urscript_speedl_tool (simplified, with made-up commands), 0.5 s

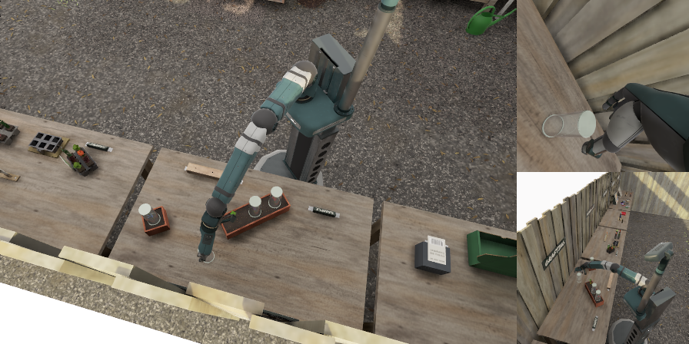R -200 1212 271, -34 94 4, -12 0 -99, 51, tips 15 2 124, 15 92 125, 6 44 74. Base. Camera 1376, 2 89 46, 100 -2 0

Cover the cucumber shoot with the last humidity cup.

speedl(in_tool([0.019, 0.000, 0.049, 0.00, 0.00, 0.00]), a=5)
rq_move(145)
set_thumb([0.000, 0.014, 0.000])
set_index([-0.001, -0.013, 0.000])
set_middle([0.000, -0.002, -0.001])
set_base([0.000, 0.000, 0.000])
